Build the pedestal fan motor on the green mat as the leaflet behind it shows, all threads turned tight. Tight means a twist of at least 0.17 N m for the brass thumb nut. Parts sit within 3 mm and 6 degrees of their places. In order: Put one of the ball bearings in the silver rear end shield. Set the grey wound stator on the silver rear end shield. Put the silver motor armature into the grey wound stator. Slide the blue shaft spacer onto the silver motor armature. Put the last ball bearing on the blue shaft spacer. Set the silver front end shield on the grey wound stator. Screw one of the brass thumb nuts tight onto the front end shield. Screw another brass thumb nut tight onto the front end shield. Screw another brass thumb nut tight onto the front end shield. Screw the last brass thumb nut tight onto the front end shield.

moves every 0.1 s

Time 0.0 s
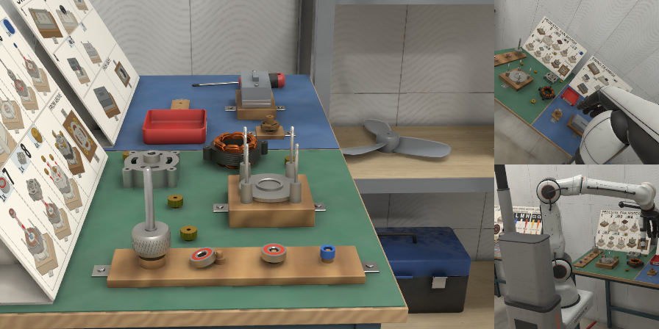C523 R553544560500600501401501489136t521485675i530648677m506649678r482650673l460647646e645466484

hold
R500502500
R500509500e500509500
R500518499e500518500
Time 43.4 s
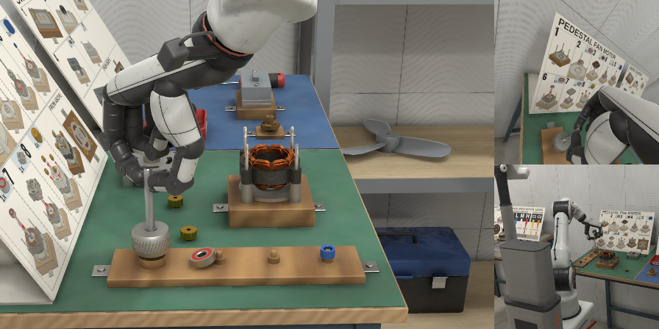C523 R471585433495600504420493560000t525552654i527578656m509561601r486557590l470556582e595502461

R501485501t501511495i502490495m500500495r500500496l501501496
R501472502m500500495r500500496
R504464505m500500496r500501496l501501497
R508464511m500500496r500501496l500501497
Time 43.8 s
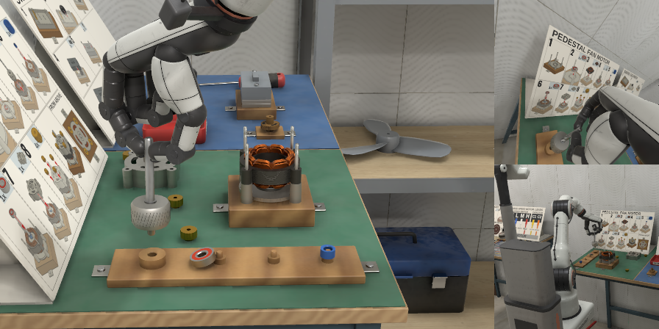C523 R472575434494600504420493560000t524552654i527578656m509562595r486558586l470557578e596500462

R516467521m500500496r499501496l500501497
R524473530m500500496r499501496l500501497
R529478537m500501497r499501497l500501497
R531481539
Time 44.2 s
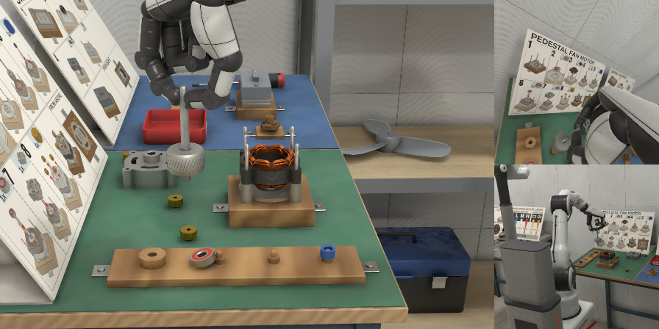C523 R482564447494600504420492560000t524552654i527578656m509562591r486559581l469559574e608491470

R532482539m500502498r500502498l500501498
R532482539
R533483540
R532483539
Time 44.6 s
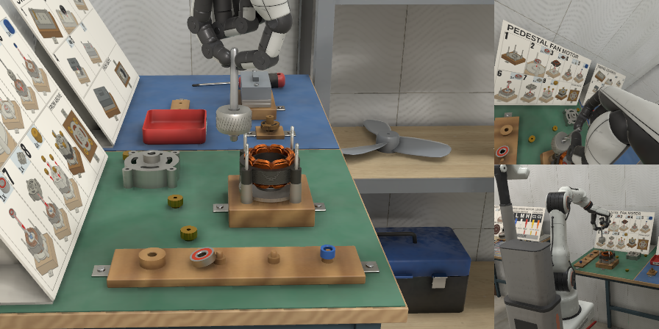C523 R496557464493600504420493560000t524552654i527578656m509564589r486560580l469560572e626485479

R531486538
R529492536
R519508523
R508524510
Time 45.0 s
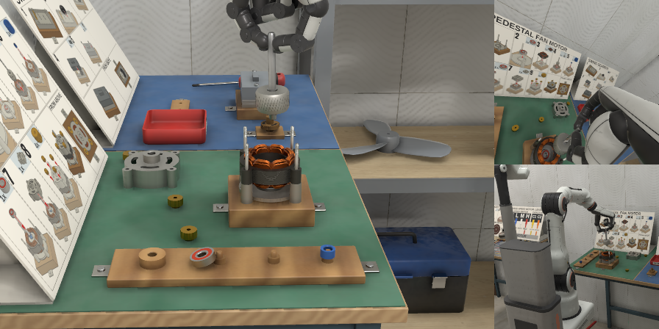C523 R507558476494600504420493560000t524553654i527578656m509564589r486560580l469560572e639482485

R501532502
R500529500
R501517500
R501504500
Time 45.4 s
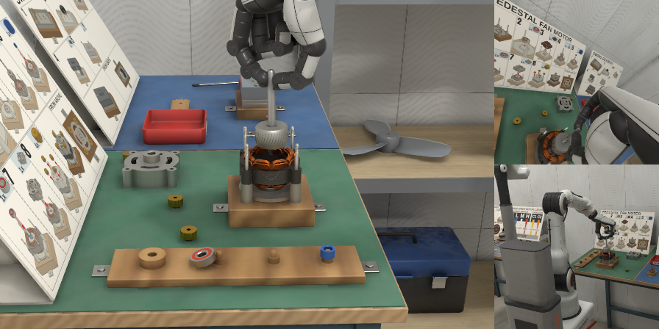C523 R506568476495600504420493560000t524553654i527578656m509564589r486560580l469560572e637483484

hold
hold
R501499501
R501501501
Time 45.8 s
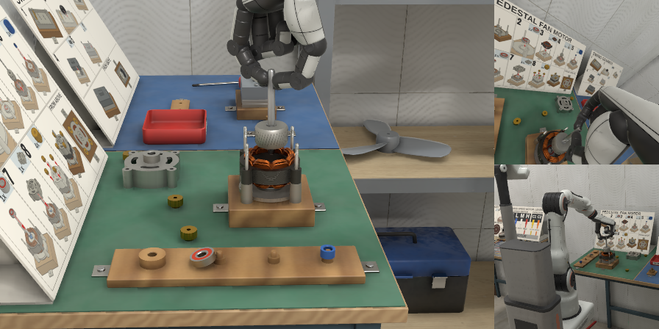C523 R507568476495600504420493560000t524553654i527578656m509564589r486560580l469560572e637483484

R501503501
R501503500
R501503500
R501503500
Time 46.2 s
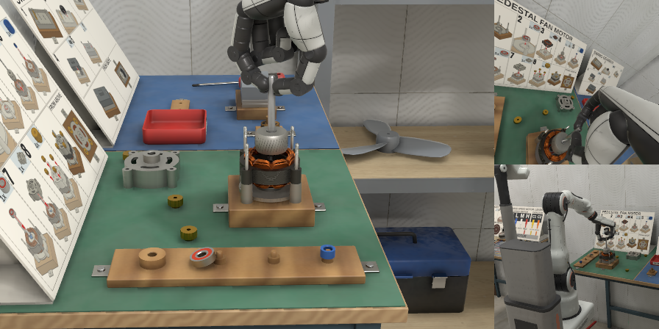C523 R507570476495600504420493560000t524553654i527578656m509564589r486560580l469560572e637483484

R500504501
R500504501
R501504501
R502504501
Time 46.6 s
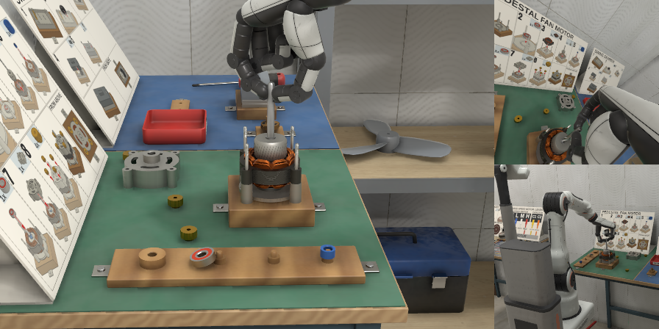C523 R507573476495600504420493560000t524553654i527578656m509564589r486560580l469560572e636483484

R501504500
R500503500
R501503501
R501504501
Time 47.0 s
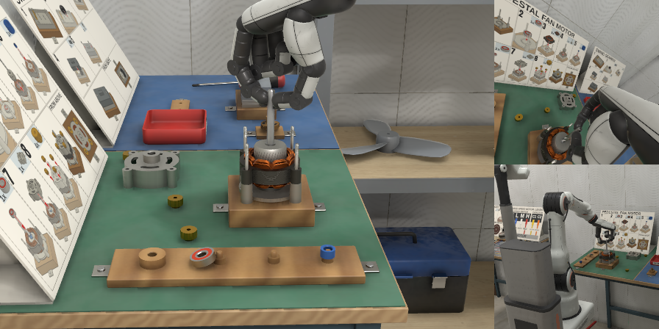C523 R507575476495600504420493560000t524553654i527578656m509564589r486560580l469560572e636483484

R501504501
R501504500
R501504500500500500500
R501504500t503511496r499501499
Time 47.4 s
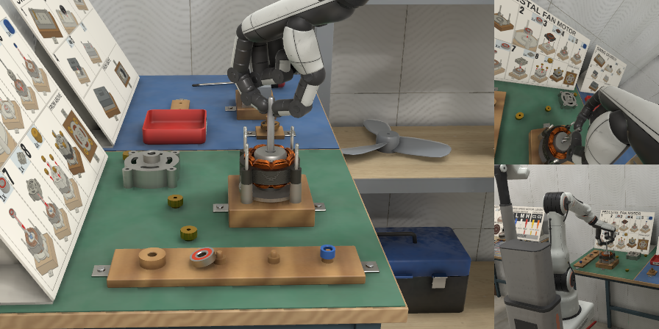C523 R507578476495600504420493560000t524553654i527578656m509564589r486560580l469560572e635483483

R501503501
R501503501500500500500
R501503501
hold
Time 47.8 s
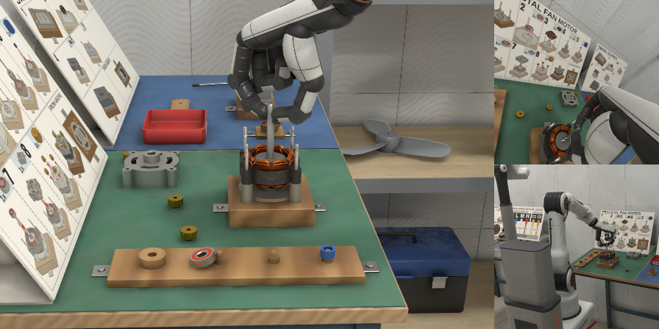C523 R507580476495600505420493560000t525553655i527578657m509564589r485561579l469560572e634483483

hold
R501500500t501508496i501492496
R501499500t500503499i500497499
R501498501t500499500i500501500
R500496501t500499500i500501500
R500486501t500498500i500502500
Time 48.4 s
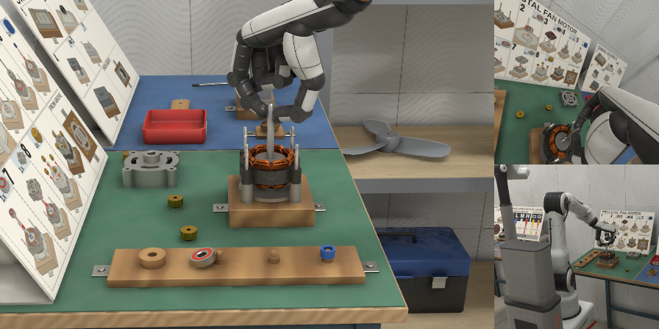C523 R507579476495600505420493560000t524551655i526580657m509564589r485561579l469560572e634483483

R501476500t500498499i500502499
R501471500t501494500i500507499m500499502r500499502l500499502
R502473498t500491500i499510500m500499508l500500504
R506482488500497499500t500494500m500497510r500497509l500498505
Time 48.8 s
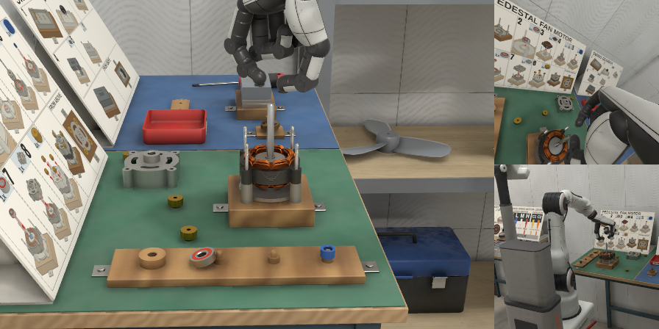C523 R507567475495600505420493560010t525544655i526589657m509563594r485560581l468559575e637483484

R511494475500493498500i499505500m500498510r500498506l502497508
R515509466499491498500t500499500m500500508l501498505
R516519463499491498500r500500503l500500504
R516522463499491498500m500501503l500500502
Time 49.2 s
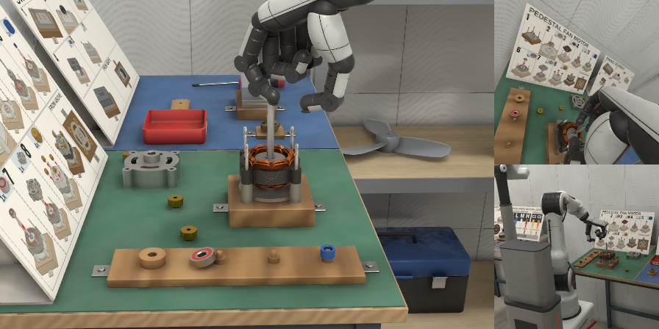C523 R513572460497600504413495549013t524542655i525592656m509562604r486558589l469557581e640482484

R516523463498490498500r500500503l501500502
R516523463498490498500r500500503
R516522463498491498500r500500503l501499501
R517523461498491498500r500500503l501499501
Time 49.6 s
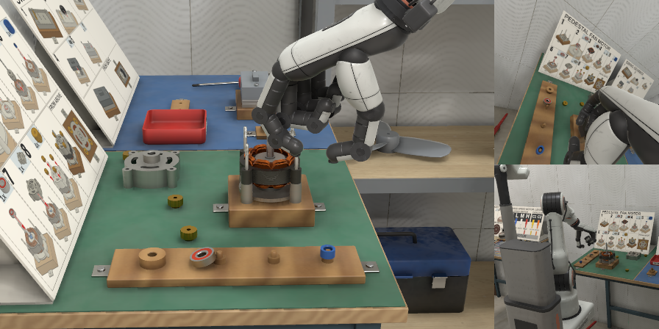C523 R519581445499600503407498537014t524542655i525592656m509562605r486557592l469556583e638483483

R516521465498491498500
R511514478498494498500r500500501l500500501
Rl500500501
hold
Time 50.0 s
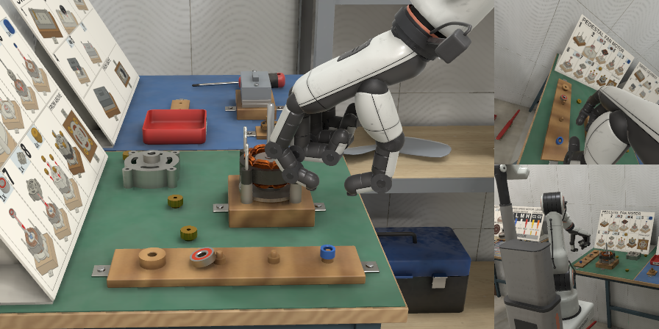C523 R524587435501600501404500529014t525542655i525592656m509562605r486557594l469556585e637483481

R500499502499500500500
R500499501
R500502501
R500517501
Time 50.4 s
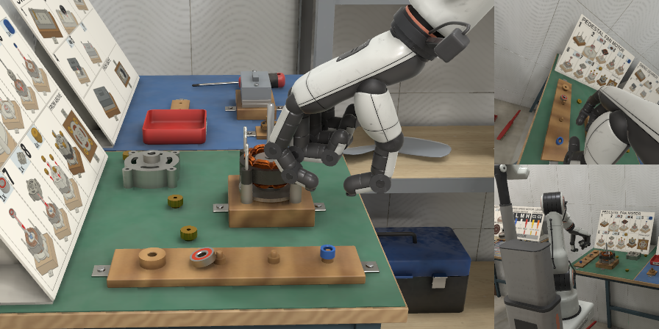C523 R523588435501600501404500529014t525542655i525592656m509562605r486557594l469556585e637483482

R500532501
R500538500
R500533500
R501528501
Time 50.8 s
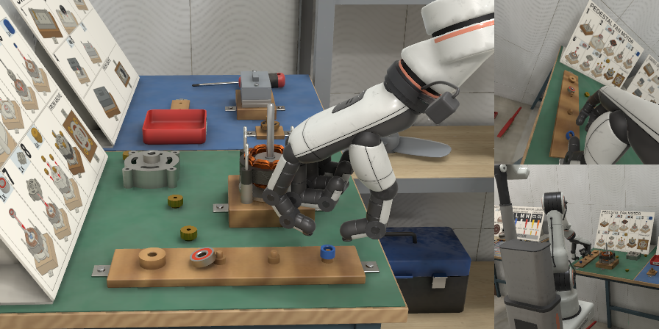C523 R523603435501600501404501529014t525542655i525592656m509562605r486557594l469556585e631484478

R501522501
R501513501
hold
R501499501500499501500
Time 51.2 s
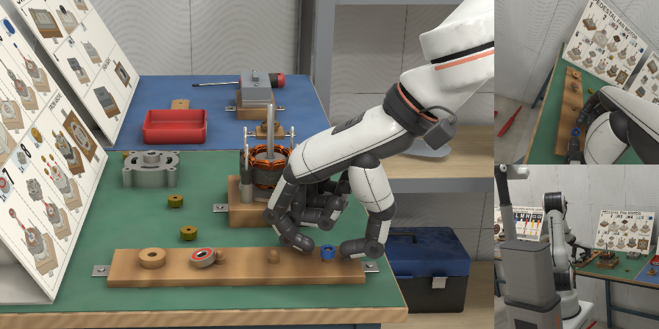C523 R523608435501600501404501529014t525542655i525592656m509562605r486557594l469556585e628484476

hold
hold
Rt500503500i500497500
Rt500505500i500495500
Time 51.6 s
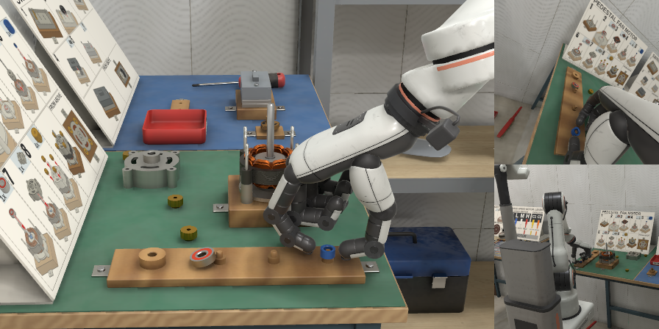C523 R524608435500600501404500528011t525543655i525590656m509562605r486557594l469556585e628484476

hold
Rt500503500i500495500
Rt500502500i501495500
Ri501495500
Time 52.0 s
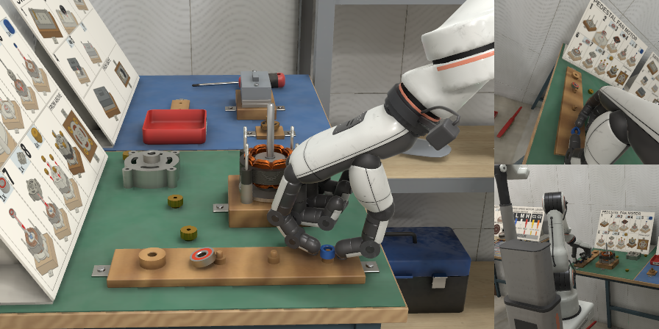C523 R524608435500600501404500529004t525547655i526584657m509562605r486557594l469556585e628484476

Rt500503500i501495500
Rt500500499i500499499l501500499
Rt500502498i500498498m500500496r500500496l501500496
hold
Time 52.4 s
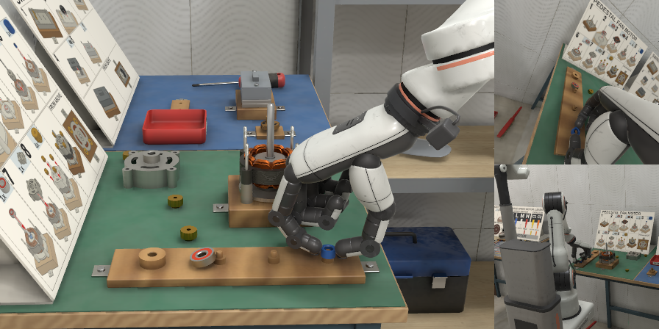C523 R524608435500600501404500529004t524547654i526583656m509562603r486557591l470556582e628484476

R500497501t500504499i500496499m500500495r500500496l501501496
R500486501m500500495r500500496l501501496
R499474503t501504499r500501496
R497466510i500497499m500500496r500501496l500501497
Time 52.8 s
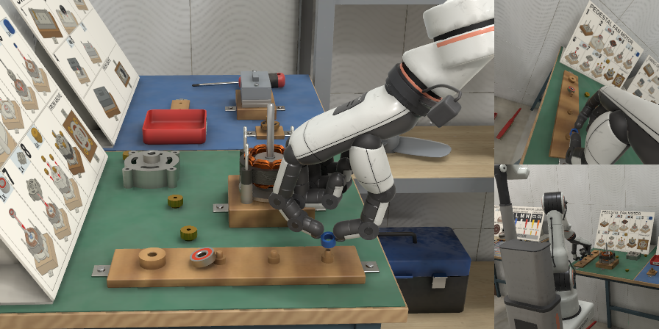C523 R523601435500600501404500529001t524549654i526581656m509562597r486558586l470557578e631484478

R493465519500499500500t500503499m500500496r500501496l500501497
R488466529m500500496l500501497
R485469536500498499500m500501497r500502498
R484469539500497500500t501504499i501496499r499502498
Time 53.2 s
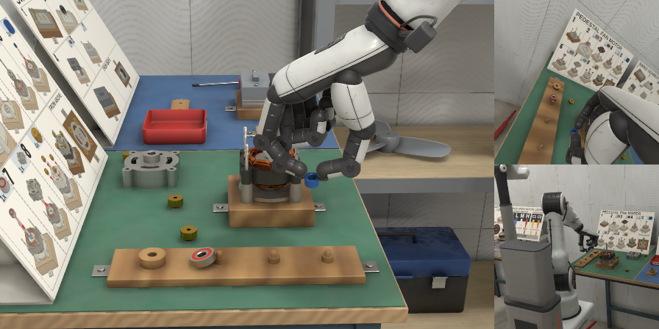C523 R517586449501600500403500526001t524549654i526581656m509563592r486559583l470558575e638483483

R484470538500498500500
R484469538500498500500
R485469538
R485469539501498501500
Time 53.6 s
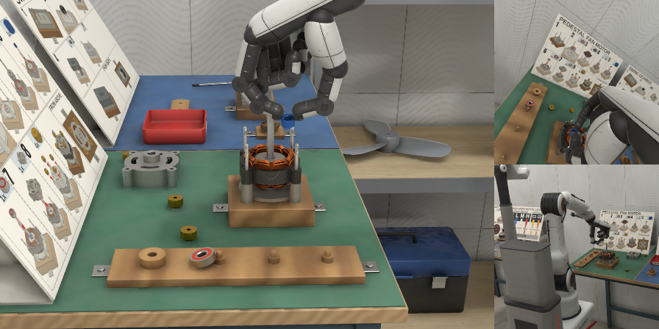C523 R511573465501600500403501523001t525549655i526580657m509563592r485560582l469558574e641482485

R485474536501498501500
R488492528
R493511517501499500500
R498514507
